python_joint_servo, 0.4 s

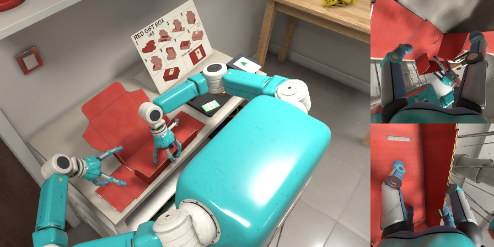R joints 73 19 -72 86 98 -94 -59, 333 -13 916, -42 -2 -91, -69 66 30, 70, tips 0 -73 123, 15 0 124, 0 11 123, -74 0 123. L joints 49 58 -46 95 -66 74 33, 439 194 972, -17 -68 -71, 99 -9 -14, 126, tips 0 84 117, 56 0 124, 0 -98 107, -84 0 117. Torso joints 483. Base. Camera -148 447 1901, 43 -48 -76, -76 -65 -2
right.servo_j([1.280, 0.333, -1.263, 1.500, 1.716, -1.640, -1.031])
right.gripper.move(0.070)
right.move_thumb(0.000, -0.073, 0.123)
right.move_index(0.015, 0.000, 0.124)
right.move_middle(0.000, 0.011, 0.123)
right.move_ring(-0.074, 0.000, 0.123)
left.servo_j([0.852, 1.019, -0.810, 1.661, -1.148, 1.287, 0.583])
left.gripper.move(0.126)
left.move_thumb(0.000, 0.084, 0.117)
left.move_index(0.056, 0.000, 0.124)
left.move_middle(0.000, -0.098, 0.107)
left.move_ring(-0.084, 0.000, 0.117)
torso.move(0.483)
base.move(0.000, 0.000, 0.000)

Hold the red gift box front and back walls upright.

right.servo_j([1.266, 0.322, -1.269, 1.465, 1.730, -1.648, -1.060])
right.gripper.move(0.069)
right.move_thumb(0.000, -0.072, 0.124)
right.move_index(0.010, 0.000, 0.122)
right.move_ring(-0.066, 0.000, 0.126)
left.servo_j([0.843, 0.977, -0.814, 1.601, -1.121, 1.296, 0.563])
left.move_index(0.050, 0.000, 0.123)
left.move_middle(0.000, -0.098, 0.106)
